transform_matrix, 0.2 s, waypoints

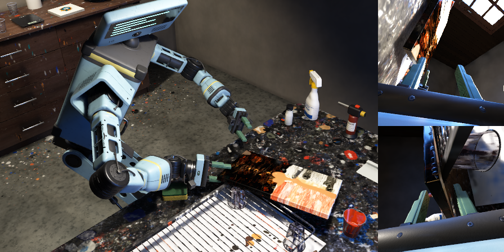R 505 -328 832, 98 5 -17, -16 -23 -96, 46. L 590 -67 831, 34 -94 2, 29 12 95, 55. Camera 497 -1456 1830, -9 82 -57, 100 7 -5
right matrix: 0.085 -0.159 0.984 0.505 -0.972 -0.232 0.046 -0.328 0.221 -0.960 -0.174 0.832; gripper: 0.046
left matrix: 0.894 0.295 0.337 0.590 0.315 0.121 -0.941 -0.067 -0.318 0.948 0.015 0.831; gripper: 0.055

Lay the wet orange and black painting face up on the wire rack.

right matrix: 0.087 -0.159 0.983 0.505 -0.971 -0.232 0.048 -0.327 0.221 -0.959 -0.175 0.832
left matrix: 0.893 0.302 0.335 0.590 0.313 0.119 -0.942 -0.066 -0.324 0.946 0.012 0.831
